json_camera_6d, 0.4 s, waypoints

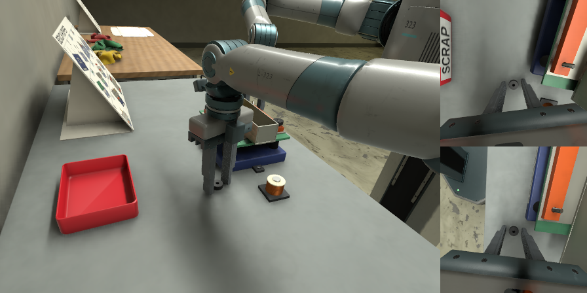R 105 -95 871, -7 86 51, -92 14 -36, 42. L -6 79 565, -7 86 51, 73 -31 61, 42. Base. Camera 1175, 7 -86 -51
{"right": {"position": [0.105, -0.095, 0.871], "rotation": [0.376, 0.498, -0.781, -0.924, 0.137, -0.357], "gripper": 0.042}, "left": {"position": [-0.006, 0.079, 0.565], "rotation": [-0.682, -0.417, 0.601, 0.728, -0.308, 0.613], "gripper": 0.042}, "base": [0.000, 0.000, 0.000]}

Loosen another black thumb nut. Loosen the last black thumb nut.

{"right": {"position": [0.103, -0.159, 0.824], "rotation": [-0.237, 0.483, -0.843, -0.969, -0.181, 0.169], "gripper": 0.042}, "left": {"position": [0.005, 0.017, 0.533], "rotation": [-0.300, -0.509, 0.807, 0.951, -0.097, 0.292], "gripper": 0.042}, "base": [0.000, 0.000, 0.000]}
